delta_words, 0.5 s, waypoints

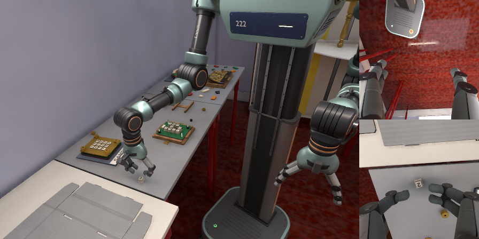R -181 582 574, 1 100 0, -90 0 44, 34, tips 0 -26 129, 12 25 130, -12 25 130. L 328 506 408, 0 100 0, 85 0 -52, 126, tips 0 75 145, 12 -74 147, -12 -74 147. Base. Camera 621, -3 53 85, 100 6 0

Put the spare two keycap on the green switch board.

R down 2 away 1 tipaway 0 open 1t500499500i500500500m500500500 L away 1 B500500500
